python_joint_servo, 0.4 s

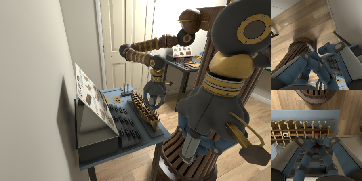R joints 32 75 -96 133 74 -94 55, 439 -15 165, 1 3 -100, 71 71 2, 7, tips 0 -11 179, 13 0 179, 0 15 180, -13 0 178. L joints 73 94 -79 115 98 -99 -117, 581 412 356, -1 0 -100, 94 35 -1, 6, tips 0 18 170, -25 0 113, -1 -7 177, 15 0 151. Torso joints 381. Base. Camera 812 544 645, -36 -80 -49, -92 39 4
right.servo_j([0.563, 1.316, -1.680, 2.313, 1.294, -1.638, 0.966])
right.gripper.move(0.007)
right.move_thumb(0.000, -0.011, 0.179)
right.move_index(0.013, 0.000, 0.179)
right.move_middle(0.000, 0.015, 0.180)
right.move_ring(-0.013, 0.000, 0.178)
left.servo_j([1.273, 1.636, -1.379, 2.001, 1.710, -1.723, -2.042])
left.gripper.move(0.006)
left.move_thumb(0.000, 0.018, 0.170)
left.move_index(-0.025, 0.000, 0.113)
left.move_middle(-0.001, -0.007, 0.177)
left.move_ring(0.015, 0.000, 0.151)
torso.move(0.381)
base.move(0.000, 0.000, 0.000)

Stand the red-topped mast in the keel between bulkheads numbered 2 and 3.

right.servo_j([0.567, 1.303, -1.701, 2.307, 1.270, -1.629, 0.961])
right.gripper.move(0.000)
right.move_thumb(0.000, -0.002, 0.174)
right.move_index(0.002, 0.001, 0.173)
right.move_middle(0.000, -0.001, 0.171)
right.move_ring(-0.002, 0.001, 0.172)
left.move_thumb(0.000, 0.018, 0.167)
left.move_index(-0.026, 0.000, 0.113)
left.move_middle(0.000, -0.008, 0.177)
left.move_ring(0.018, 0.000, 0.149)
